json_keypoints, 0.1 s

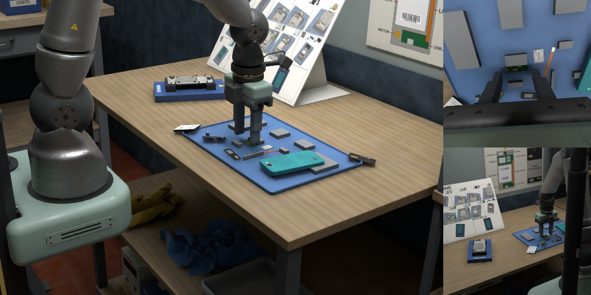R 397 -94 30, 0 0 -100, -1 -100 0, 48. Camera -277 -1045 531, 49 77 -42, 84 -54 0
{"arm": {"points": [396.7, -93.6, 150.4, 397.2, -59.8, 30.4, 396.5, -127.5, 30.4]}}

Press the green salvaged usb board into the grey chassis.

{"arm": {"points": [397.5, -92.8, 144.4, 397.8, -59.2, 24.3, 397.4, -126.9, 24.5]}}
